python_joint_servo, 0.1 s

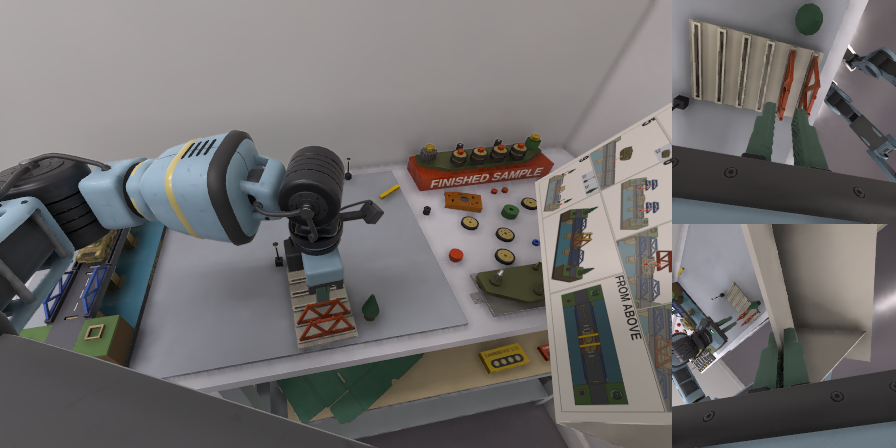R joints 127 62 -83 79 -56 101 -146, 479 -366 1256, 5 51 -86, -7 -86 -51, 3. L joints 91 34 -81 116 -100 95 18, 396 115 971, -1 -1 -100, -88 -47 1, 18. Torso joints 481. Base. Head 15 46. Camera 138 20 1404, 67 18 -72, 26 -97 0
right.servo_j([2.222, 1.084, -1.450, 1.386, -0.981, 1.769, -2.550])
right.gripper.move(0.003)
left.servo_j([1.593, 0.596, -1.412, 2.022, -1.744, 1.664, 0.321])
left.gripper.move(0.018)
torso.move(0.481)
base.move(0.000, 0.000, 0.000)
head.move(0.261, 0.803)

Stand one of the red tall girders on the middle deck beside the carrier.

right.servo_j([2.220, 1.085, -1.450, 1.384, -0.979, 1.767, -2.552])
left.servo_j([1.585, 0.588, -1.419, 2.020, -1.757, 1.655, 0.319])
